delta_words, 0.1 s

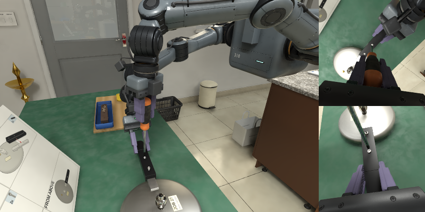R -63 445 539, 21 71 -67, -95 0 -30, 33. L -43 283 497, -5 100 -2, 68 5 73, 30. Base. Camera 499, 0 45 89, 100 0 0

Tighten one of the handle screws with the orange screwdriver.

R up 1 tipaway 0 close 32 L right 2 up 6 near 8 tipaway 1 ccw 25 close 29 B500500500
